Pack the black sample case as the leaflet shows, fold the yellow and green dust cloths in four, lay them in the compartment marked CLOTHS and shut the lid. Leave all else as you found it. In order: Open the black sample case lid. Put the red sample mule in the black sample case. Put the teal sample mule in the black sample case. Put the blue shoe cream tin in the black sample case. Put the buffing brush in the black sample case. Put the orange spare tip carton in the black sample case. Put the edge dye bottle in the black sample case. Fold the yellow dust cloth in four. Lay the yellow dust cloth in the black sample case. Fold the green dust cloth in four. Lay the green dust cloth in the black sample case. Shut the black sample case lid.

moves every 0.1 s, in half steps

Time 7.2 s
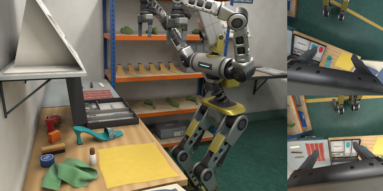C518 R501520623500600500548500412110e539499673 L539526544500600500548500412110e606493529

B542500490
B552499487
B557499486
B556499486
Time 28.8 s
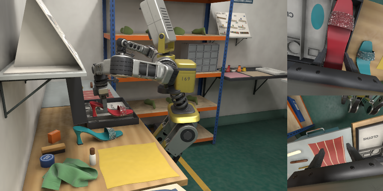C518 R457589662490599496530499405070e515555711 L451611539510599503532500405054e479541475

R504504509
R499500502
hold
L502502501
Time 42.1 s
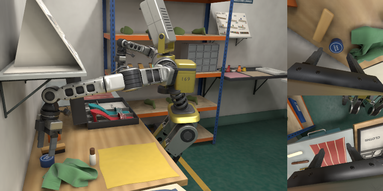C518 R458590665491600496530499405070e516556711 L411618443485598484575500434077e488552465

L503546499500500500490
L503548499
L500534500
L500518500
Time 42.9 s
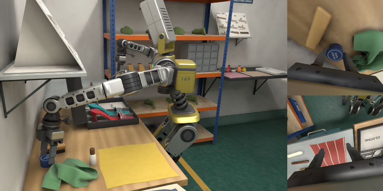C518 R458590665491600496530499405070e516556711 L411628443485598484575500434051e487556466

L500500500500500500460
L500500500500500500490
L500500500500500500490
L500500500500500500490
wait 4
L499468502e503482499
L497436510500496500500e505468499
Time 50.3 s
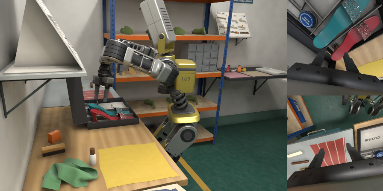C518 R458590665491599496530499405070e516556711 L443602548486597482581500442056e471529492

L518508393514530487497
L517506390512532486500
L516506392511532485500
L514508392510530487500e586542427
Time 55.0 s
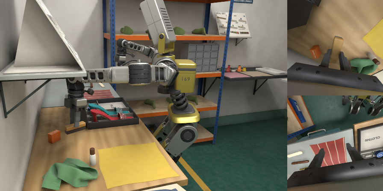C518 R458590665491600497530499405070e516556711 L429609486492599491570499429027e497545461

L568470586503472499500
L568470586501472498500
L568470586501470498500
L567470587501470498500e492474509
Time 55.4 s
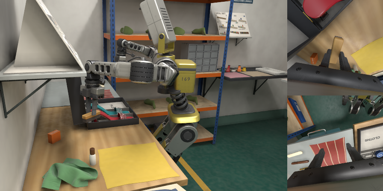C518 R458590665491600497530500405070e516556711 L441603502493599490582500443027e499543461

L570470587501470498500e487468515
L570470587501472498500e479466520
L569470588501472498500e474462524
L567470587501470498500
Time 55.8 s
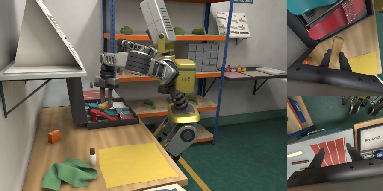C518 R458590665491600497530500405070e516555711 L456597520496599489592500461027e496536465

L567470587501470498500
L567470587503470499500
L562474593503470499500e460440565
L549480600501470498500
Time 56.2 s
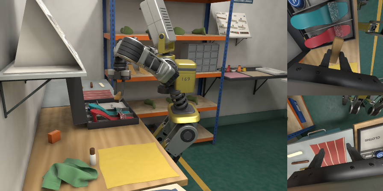C518 R458590665491600497530500405070e516556711 L471590541498599489599500485027e488525476

L517494607501470498500
L485508607503472499500
L456522597503476499500e441490602
L436530588503480499500e448504595
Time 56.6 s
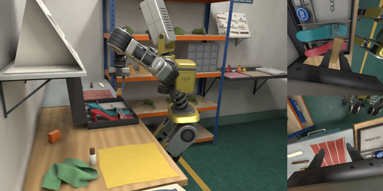C518 R458590665491600497530500405070e516556711 L466592562501599488600500504027e475518497

L424536581503484499500
L419538576502484501500
L418540575502486501500
L418540575502486501500
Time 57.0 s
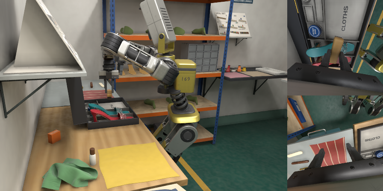C518 R458590665491600497530500405070e516556711 L450600578502599489599499515027e466523514

L418540575502486501500
L419540573502486501500
L419540573502486501500
L421538572502486501500
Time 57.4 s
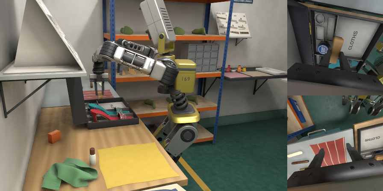C518 R458590665491600497530500405070e516556711 L435607591504599489597499525027e460534532

L433532561501488503500
L450524547501492503500
L472514525
L490506510500498500500
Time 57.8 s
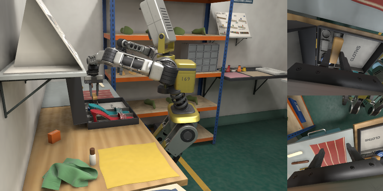C518 R458590665491600497530500405070e516556711 L424612600503599490595500531027e460543546

hold
hold
hold
L500516500
L499532497
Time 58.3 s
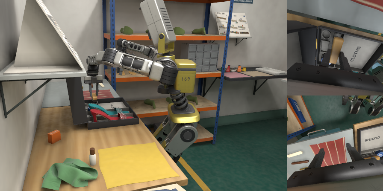C518 R458590665491600497530500405070e516556711 L424613601504599489595500532027e460544547

L499538497
L500534500
L500526500
L500520500
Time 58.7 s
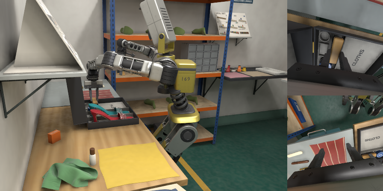C518 R458590665491600496530499405070e516556711 L424621600504599489595500532027e459548547

L500516500
L500514500
L501510503
hold
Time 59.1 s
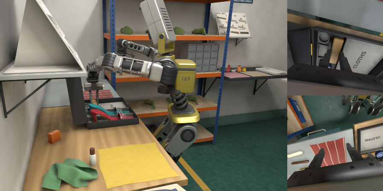C518 R458590665491600497530500405070e516556711 L424624600504599489595500532027e459549547

hold
L500500500
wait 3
L500500500500500500510
L500500500500500500508
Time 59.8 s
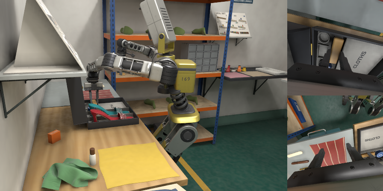C518 R458590665491600497530499405070e516556711 L424624600504599489595500532027e459549547

hold
hold
L501490498
L506468490500496500500
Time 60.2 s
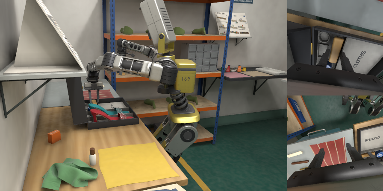C518 R458590665491600496530499405070e516556711 L424622600504599489595500532035e459549547

L513450473500490500508
L527446444500480500500
L538450422500470500507
L541450413502468501500
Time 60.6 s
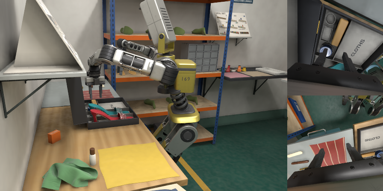C518 R458590665491600496530499405070e516556711 L430611587505599490588500547049e459538533

L540454410503468499505
L538460406505470503500
L534470404509472505504e539456389
L529478401511474509500e549468383
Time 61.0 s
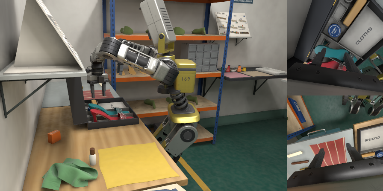C518 R458590665491600496530499405070e516556711 L438603567503600497576500565058e465527510

L525486401514478512504e557484376
L521494399518480517500e568498373
L518498400520482518503e580514373
L517500399519484520500e593528378
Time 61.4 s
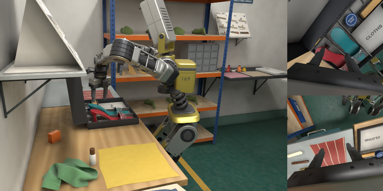C518 R458590665491600496530499405070e516555711 L442602546489599510566500575065e479527483

L515500398518484522503e605550383
L515500398518484522500e615578389
L509502397518484522503e623590407
L497506397514484520500e614594434
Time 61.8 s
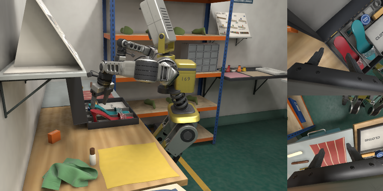C518 R458590665491599496530499405070e516556711 L445602526473594520558499582071e504541459

L479510400508486514500
L455516405503488506500
L433518420499492502500
L419522437496494495500
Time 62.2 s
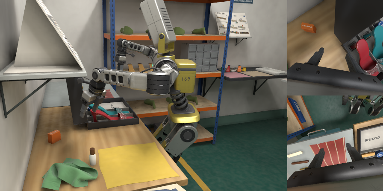C518 R458590665491599496530499405070e516556711 L434605505466592520551500586071e514552454

L410524448494498490500
L406524455492500486500e413466535
L405524457491500488500e408472544
L404524458491498488500e406484552
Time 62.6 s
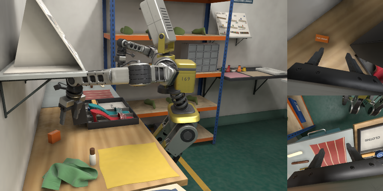C518 R458590665491599497530500405070e516556711 L414611495475596515550500587071e497546461

L412522461491498488500e412494556
L429518471494500490500
L451512481497500494500
L475506490
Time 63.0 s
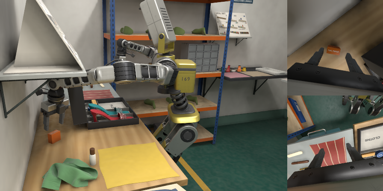C518 R458590665491600497530500405070e516556711 L401614489481598512550499587071e482546471

L492500498497500501500
hold
hold
hold
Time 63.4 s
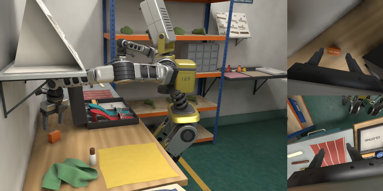C518 R458590665491600497530499405070e516556711 L400614489481598511550500587071e481546472

L502518497500496500500
L503534495500494500497
L502544497
L500540500502498501497
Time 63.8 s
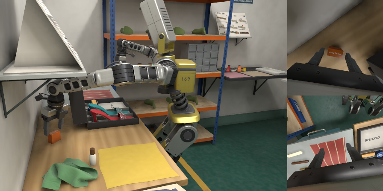C518 R458590665491600497530499405070e516556711 L401621488481598510547500588064e481549472

L502532501
L500522500
L500512500
hold
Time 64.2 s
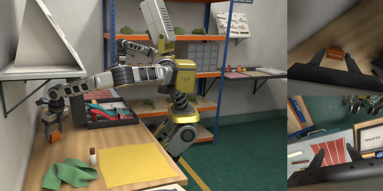C518 R458590665491600496530499405070e516556711 L401625488480597511547500588064e480551472

hold
L500500500500500500497
L500500500500500500497
L500500500500500500497
hold
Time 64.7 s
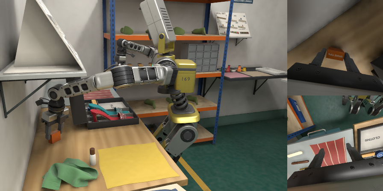C518 R458590665491600497530499405070e516556711 L401625488480597511547500588058e480551472

L500500500500500500497
hold
L500500500500500500497
hold
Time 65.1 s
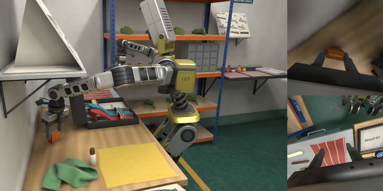C518 R458590665491600497530499405070e516556711 L401625488480597511547500588052e480551472

L500500500500500500497
hold
L500500500500500500497
hold
L500500500500500500497
L500500500500500500497
L500500500500500500497
L500500500500500500497
L500500500500500500497
L500500500500500500497
L500500500500500500497
L500496500500500500497
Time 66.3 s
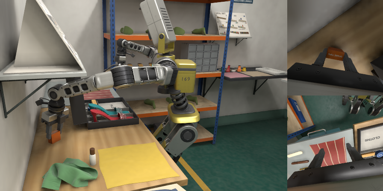C518 R458590665491600497530499405070e516556711 L401625488480597511547500588049e480551472

L505470503500498500497
L516442505500496500497
L549436515500490500497
L585448526499482497497
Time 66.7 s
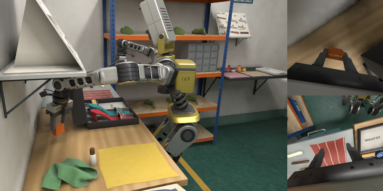C518 R458590665491600496530499405070e516556711 L408615491480597510542500591049e485546468

L600456530498478499497
L602456531500476500497
L604456532501476498497
L604456532501476498497
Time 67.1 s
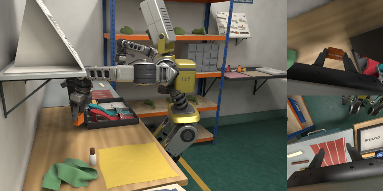C518 R458590665491600496530499405070e516556711 L430605497479598506526500597049e502544459

L600458539501476498497
L594460549501474498497
L576464569499472497497
L555468589498472499497
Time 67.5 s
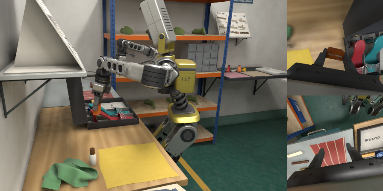C518 R458590665491600497530500405070e516556711 L448597510478597501506500600049e510546456

L528478604499474497497
L507486612501476498497
L493490616501476498497e402428578
L487492615501476498497e406432591
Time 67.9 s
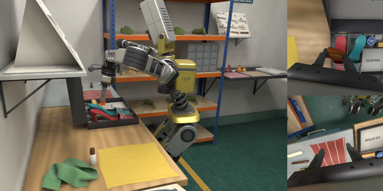C518 R458590665491600497530500405070e516556711 L449594530478598497491501600049e493532468

L482494615501478498497e412444601
L480498615502480501497e420460606
L473504611502482501497e430474610
L463512608502484501500
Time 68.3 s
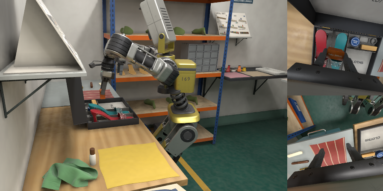C518 R458590665491600497530500405070e516556711 L445593555479598494475501597049e476523491

L449524600502488501500
L441536591500492500500
L432544581500496500500
L425548574
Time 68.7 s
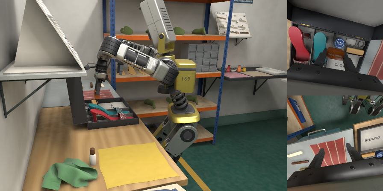C518 R458590665491600497530500405070e516556711 L431601577481598492469501595049e464527513

L421552570
L424552564
L435544553
L449534540
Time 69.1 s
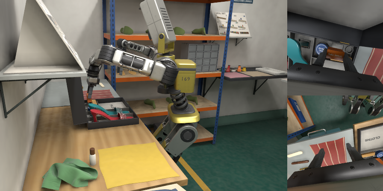C518 R458590665491600497530500405070e516556711 L417611590481598493469501595049e459538530

L470518520
hold
hold
L499500497
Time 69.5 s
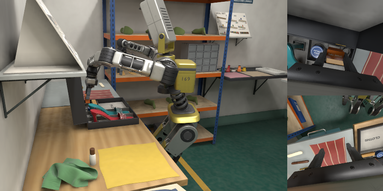C518 R458590665491600497530499405070e516556711 L415613592480598493469501595049e458541534

hold
hold
L500522500500498500500
L499542502
L499544502
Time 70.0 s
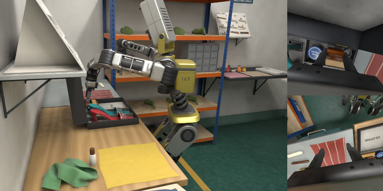C518 R458590665491600496530499405070e516556711 L414619592480598492468501595049e458543535

L499534502
L502526501
L500520500
L500518500
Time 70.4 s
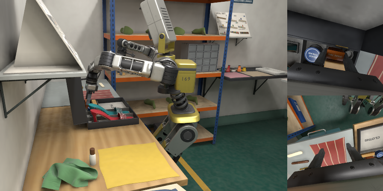C518 R458589665491599497530500405070e516555711 L414622592479598493468500595050e457546535

hold
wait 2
L500504500
L500498500
L502496497
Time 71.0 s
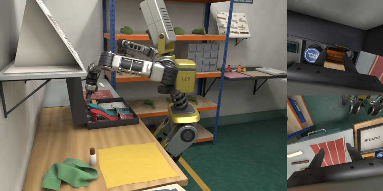C518 R458590665491600497530499405070e516556711 L414623592480598493468500595049e457546535

L506498494
L506502494
L501508498
L500512500
